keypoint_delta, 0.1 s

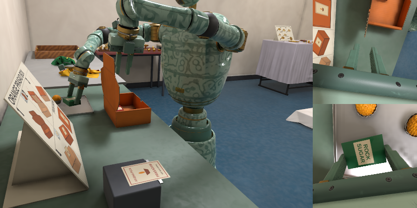R -375 377 1068, -24 94 -23, -65 2 76, 79. L -109 176 823, -15 97 18, 93 8 37, 24. Base. Camera 428, 2 34 94, 100 -4 0

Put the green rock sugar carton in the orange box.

R500480547516498499520509490 L500500501500499500500499500 B500500500
